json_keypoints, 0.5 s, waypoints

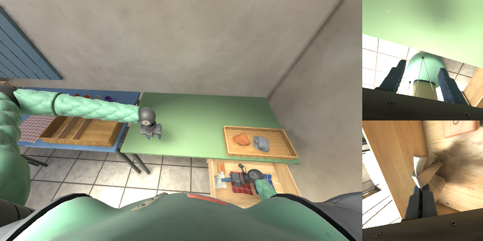R 318 -299 738, 4 71 -70, -4 -70 -72, 3. L 511 169 1002, 0 0 -100, -1 -100 0, 58. Base. Head 0 52. Camera 132 0 1665, 61 0 -79, 0 -100 0
{"right": {"points": [312.7, -384.3, 821.4, 318.4, -290.5, 745.9, 317.5, -306.6, 729.3]}, "left": {"points": [510.3, 168.6, 1122.2, 510.4, 129.5, 1002.2, 510.9, 207.6, 1002.2]}, "base": [0.0, 0.0, 0.000], "head": [0.001, 0.908]}

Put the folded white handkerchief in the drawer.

{"right": {"points": [312.2, -393.5, 796.1, 318.0, -290.1, 734.4, 317.3, -302.6, 717.1]}, "left": {"points": [510.4, 168.8, 1122.1, 510.5, 129.6, 1002.1, 511.0, 207.7, 1002.0]}, "base": [0.0, -0.1, 0.000], "head": [0.003, 0.908]}
